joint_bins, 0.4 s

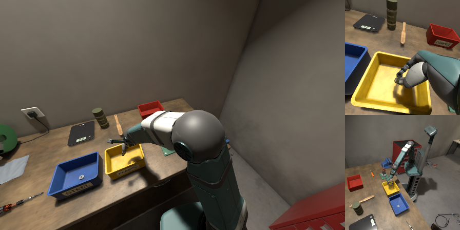R joints -44 19 113 15 50, 430 405 1009, -25 40 -88, 97 8 -24, 5, tips 16 32 124, 16 59 126, 7 45 63. Torso joints 635. Base. Camera 25 164 1597, 77 -8 -64, -10 -99 0

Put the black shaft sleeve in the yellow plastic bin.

128 152 135 97 128 0 128 125 129 128 131 128 128 128 128 128 128 128 128
